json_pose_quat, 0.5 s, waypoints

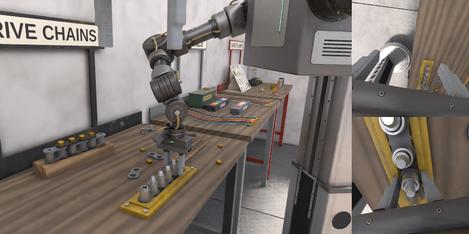R 373 -79 38, 0 0 -100, 83 -55 0, 40. L 481 380 448, -1 0 -100, 77 -64 0, 110. Base. Camera 470 760 440, -11 -96 -25, -99 11 3
{"right": {"position": [0.373, -0.079, 0.038], "rotation": [0.001, 0.881, 0.473, -0.001], "gripper": 0.040}, "left": {"position": [0.481, 0.380, 0.448], "rotation": [0.001, 0.906, 0.422, -0.003], "gripper": 0.110}, "base": [0.000, 0.000, 0.000]}

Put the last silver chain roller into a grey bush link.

{"right": {"position": [0.374, -0.084, 0.076], "rotation": [0.001, 0.881, 0.474, 0.000]}}
